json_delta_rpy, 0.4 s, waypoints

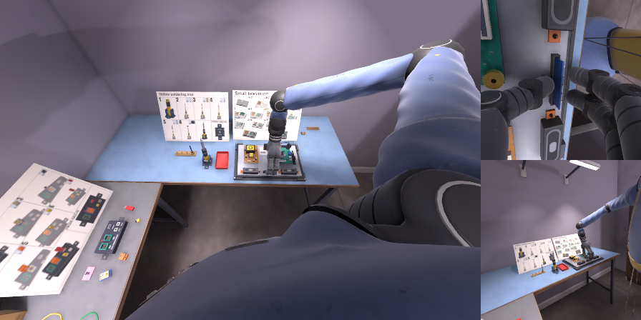R 491 -356 837, -33 16 -93, -86 35 37, 15, tips 0 -19 177, 15 18 178, -15 18 178. Base. Head -22 54. Camera 123 -35 1570, 54 -22 -81, -37 -93 0

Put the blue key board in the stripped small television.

{"arm": {"position": {"x": 2.6, "y": -1.0, "z": -0.4}, "thumb": {"thumb_x": 0.0, "thumb_y": 0.2, "thumb_z": -0.1}, "index": {"index_x": 0.0, "index_y": -0.3, "index_z": -0.4}, "middle": {"middle_x": 0.0, "middle_y": -0.1, "middle_z": 0.0}}}
